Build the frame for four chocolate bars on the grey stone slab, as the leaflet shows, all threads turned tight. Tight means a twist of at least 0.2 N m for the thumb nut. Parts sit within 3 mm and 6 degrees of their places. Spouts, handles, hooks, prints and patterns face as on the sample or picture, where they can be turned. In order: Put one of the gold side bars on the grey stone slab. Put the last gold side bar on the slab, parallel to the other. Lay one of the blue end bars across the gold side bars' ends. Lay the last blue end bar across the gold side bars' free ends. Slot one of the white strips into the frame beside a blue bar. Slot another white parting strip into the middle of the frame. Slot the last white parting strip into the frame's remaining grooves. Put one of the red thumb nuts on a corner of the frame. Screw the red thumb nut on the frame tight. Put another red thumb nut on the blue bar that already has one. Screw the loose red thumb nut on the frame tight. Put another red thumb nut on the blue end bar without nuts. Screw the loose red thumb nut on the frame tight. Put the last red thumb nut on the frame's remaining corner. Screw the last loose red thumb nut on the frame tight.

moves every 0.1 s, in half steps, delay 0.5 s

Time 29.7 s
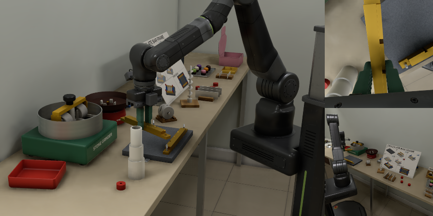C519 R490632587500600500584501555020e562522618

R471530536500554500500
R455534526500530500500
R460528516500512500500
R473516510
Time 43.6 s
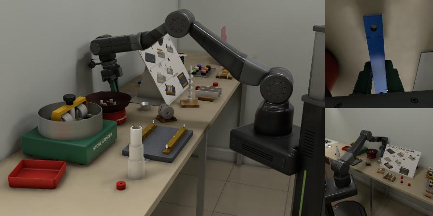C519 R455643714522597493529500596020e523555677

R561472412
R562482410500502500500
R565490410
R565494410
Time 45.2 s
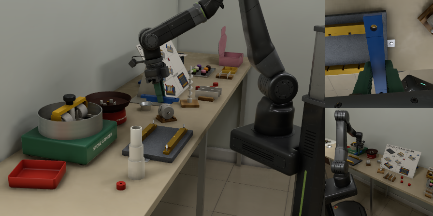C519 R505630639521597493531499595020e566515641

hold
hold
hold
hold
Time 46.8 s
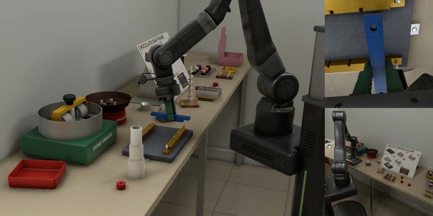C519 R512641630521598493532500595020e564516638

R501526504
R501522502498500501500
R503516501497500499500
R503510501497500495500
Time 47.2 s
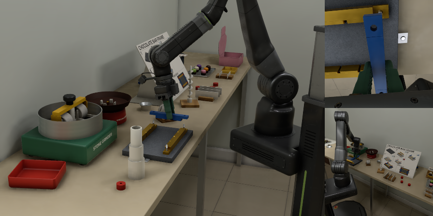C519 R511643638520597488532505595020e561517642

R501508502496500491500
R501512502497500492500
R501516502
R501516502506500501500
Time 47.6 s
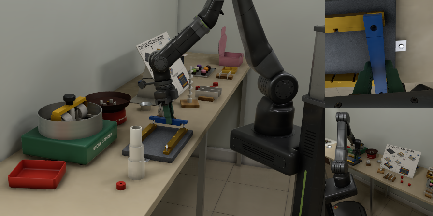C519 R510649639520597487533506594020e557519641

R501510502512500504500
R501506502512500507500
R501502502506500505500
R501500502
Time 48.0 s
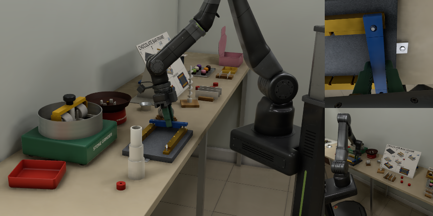C519 R511652639524596485532506594020e553522642

hold
hold
R503500501501500502515
hold
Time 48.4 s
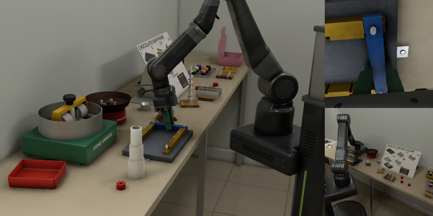C519 R510654639522597492532501595020e553522639

hold
R501500502500500500500
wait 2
R502494499
R502486499
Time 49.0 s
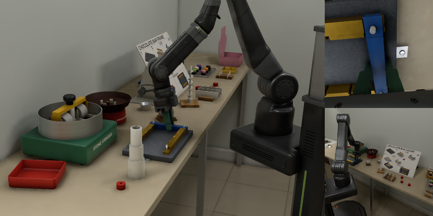C519 R511654639521597493532500595020e553522639

R500470500
R498450501500502500500
R492432498499508498508
R481422494498518494500
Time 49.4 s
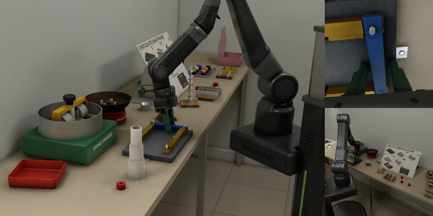C519 R511654639521597493533500595035e553522639

R469426490497526492500
R463438489494530492500
R462446487494532492500
R462450487494534492500
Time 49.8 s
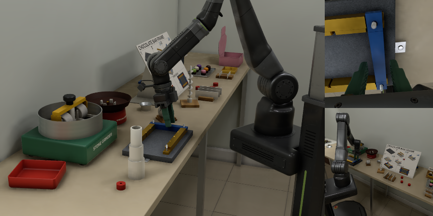C519 R510646639521597492534500594035e560518641

R462450487494534492500
R459450486493532493500
R459448486493532493500
R459448486493532493500
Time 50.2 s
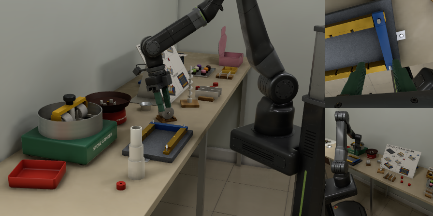C519 R503631637524596485552500586043e561517643

R459450486491532494500
R462454487491532494500
R469460490492526496500
R478472493494518499500
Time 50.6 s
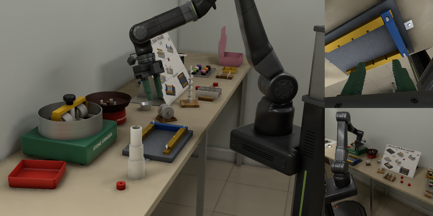C519 R494620634525594475571500570043e559518645

R489484495497510499500
R499492498
hold
hold
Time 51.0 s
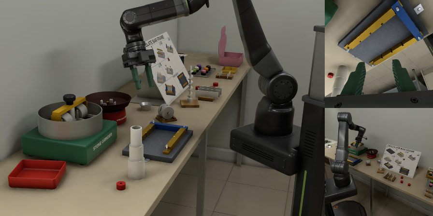C519 R485610631522591464586499551043e557519646

hold
hold
hold
hold
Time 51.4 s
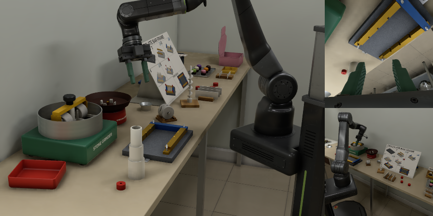C519 R483607630520590461589500546043e557519646

B501499500
B503496500
B506491500
B509486500
B513481500
B516477501
B519473501
B521469501
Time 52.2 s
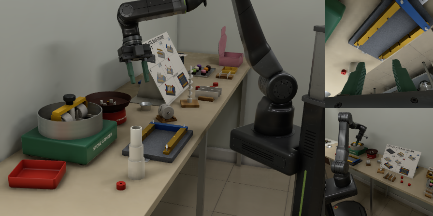C519 R483607631520590461589500546043e558519649

B524464500
B527461501
B529457501
B531454501
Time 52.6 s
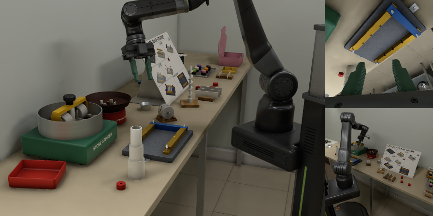C519 R487607641520590461589500546043e562519660

B534451501
B536449501
R501500502 B537446501
B538444501
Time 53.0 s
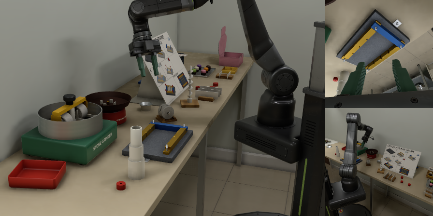C519 R492607659521590461589500546043e568519679

B540442501
B541441501
B541440501
B541439501
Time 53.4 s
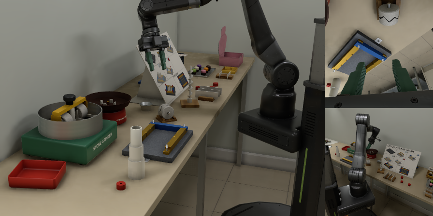C519 R500607684521590461589500546043e576519704

B542439501
B542439501
B542439501
B541440501
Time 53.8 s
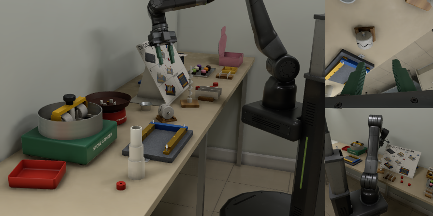C519 R509607713521590461588500547043e585519734

B540442501
B539443501
B538445501
B537447501
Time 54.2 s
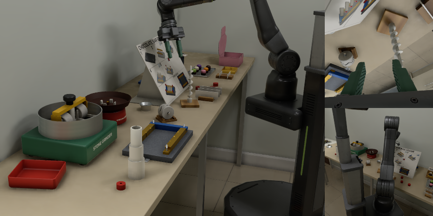C519 R519607743521590461588500547043e595519764

B535450501
B533452501
B530455501
B528459501
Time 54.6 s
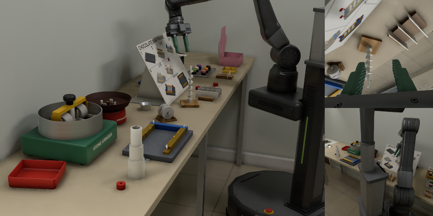C519 R528607772521590461588500547043e603519793

B526463501
B523466501
B520470500
B517475500
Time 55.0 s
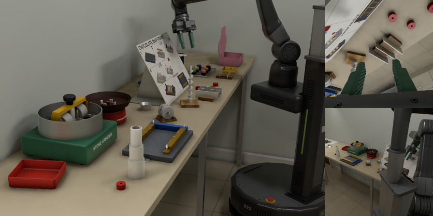C519 R536607797521590461588500548043e611519817

B515479500
B512484501
B508488501
B505493500
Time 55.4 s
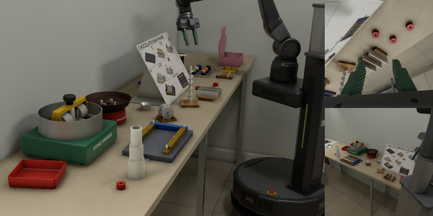C519 R541607815521590461588500548043e616519835

hold
hold
hold
hold
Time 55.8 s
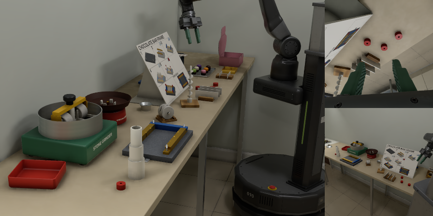C519 R544607825521590461588500548043e618519843

hold
hold
hold
R495496503497510499500
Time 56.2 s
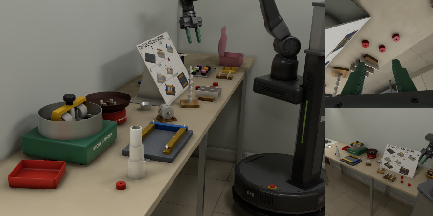C519 R544607826521590461588500548043e618519844

R487494509493524497500
R473492517488544496500
R460490523481562496500
R449488528477572498500
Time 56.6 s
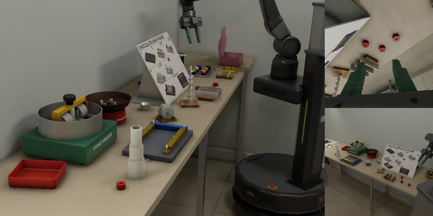C519 R544607826521590461588500548043e619519844

R441492534478574500500
R427506535482562502500
R416522535485544503500
R410538534492524503500
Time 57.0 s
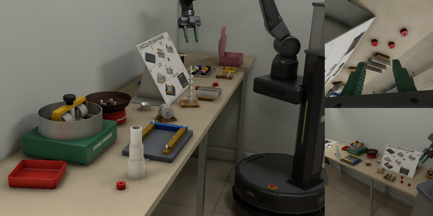C519 R539606829510585449598500519043e619519849

R414546532
R416548528
R419546526
R430540524
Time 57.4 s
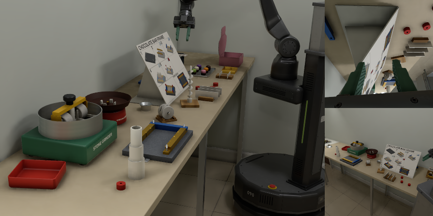C519 R523607836484577439596500474043e615521855

R445532519
R463522512
R478512507
R492504503
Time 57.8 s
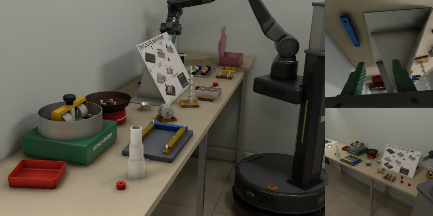C519 R504618843481577439595500470043e598534858

hold
hold
hold
hold
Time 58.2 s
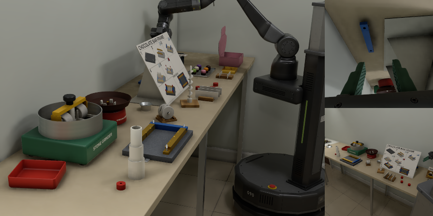C519 R494624846481577439595500470043e590542860

R502496499
hold
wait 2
R497506492
R492516484
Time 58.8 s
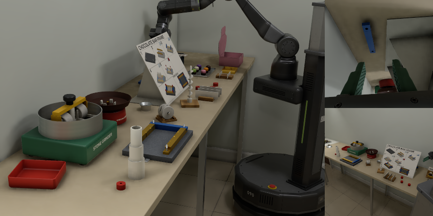C519 R494624846481577439595500470043e590543860

R484532472
R478544462
R475552457500502500500
R473554455
R475552454
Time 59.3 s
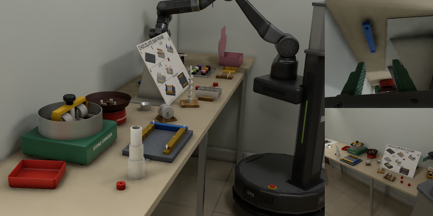C519 R493625845481577439595500470043e588544859

R475548457
R482536469
R490522480
hold
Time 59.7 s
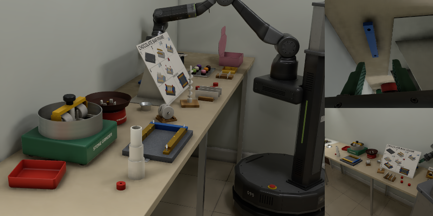C519 R487636836481577439595500470043e582552855

R501500497
hold
hold
R500504496
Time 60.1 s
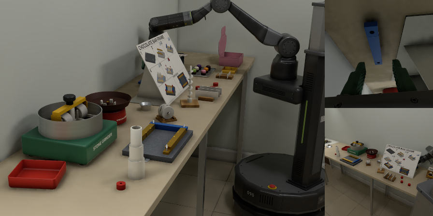C519 R482645829481577439595500469043e578559852

R497514492
R495526489
R495534489
R497538492
R500536496
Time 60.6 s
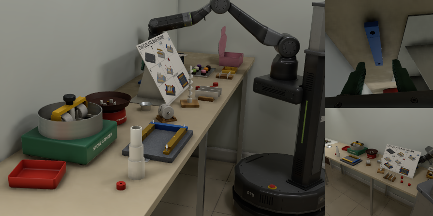C519 R482645828480577439595500469043e577559851

R502530499
R503520501
R503508501
R503502501
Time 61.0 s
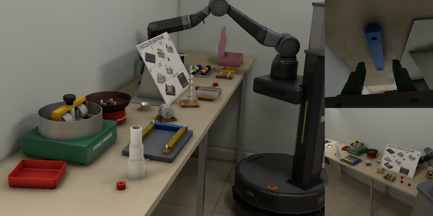C519 R480652826481577439595500470043e575564850

hold
R503498501500500500460
R503498501500500500460
R502498499500500500460
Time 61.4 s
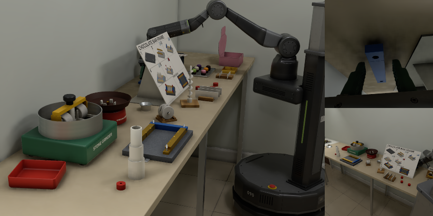C519 R480658826480577439595500469043e573567850

hold
R503496501500500500467
R503496501
hold
hold
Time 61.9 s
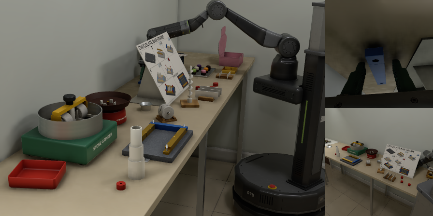C519 R480658826481577439595500469033e573567850

hold
hold
R503488501
R504474502
R505450508
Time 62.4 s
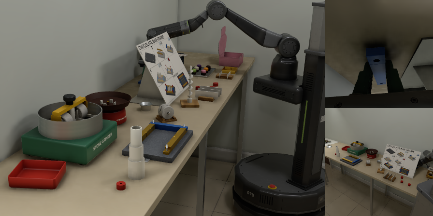C519 R480658826481577439595500469020e573567850

R510432515
R520422535
R529424555
R535428573
R538434580
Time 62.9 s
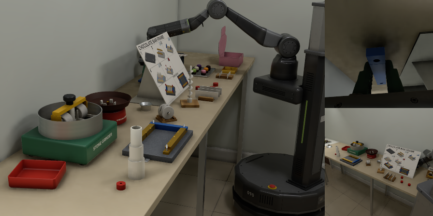C519 R480653827481577439595500469020e575564851

R539438582
R541440581
R543440577500498500500
R549438573500494500500
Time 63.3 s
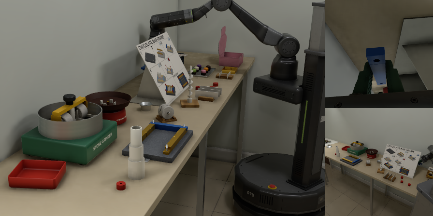C519 R486637838480577439595500469020e581553856

R564438559500488500500
R580442539500480500500
R594450508500472500500
R602460484500466500500
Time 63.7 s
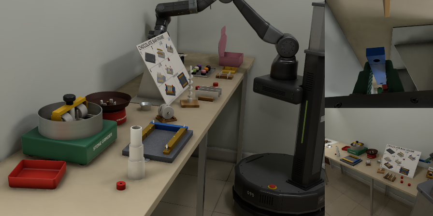C519 R494625855481577439595500470020e589544865

R600468466500464500500
R596474457500462500500
R591478449500462500500
R585478443500462500500
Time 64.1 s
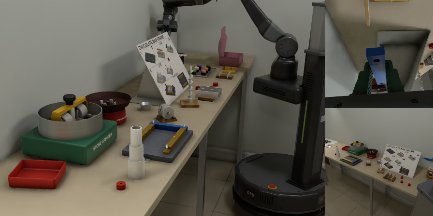C519 R510613864489577437599500483020e599535868

R580480439499462498500
R575482435499462498500
R569484429500462500500
R565484424500462500500
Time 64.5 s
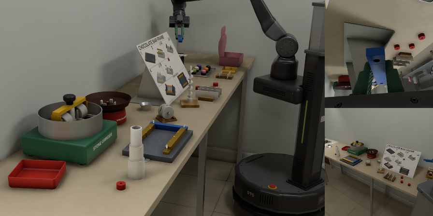C519 R530607856506577436600501510020e609526863

R563486424500462500500
R560486428500464500500
R555486434499468498500
R548488442499472498500
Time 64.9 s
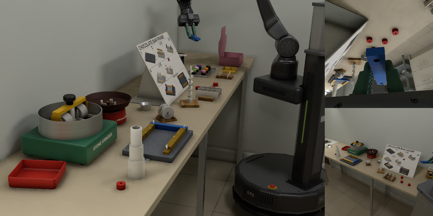C519 R546603842523577440593500537020e616520856

R533492459500480500500
R521494477500488500500
R511496491497494499500
hold
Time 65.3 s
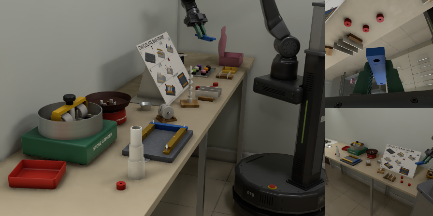C519 R558601826539577449580500560020e621517848

R501498502500500500500
hold
hold
B498502500
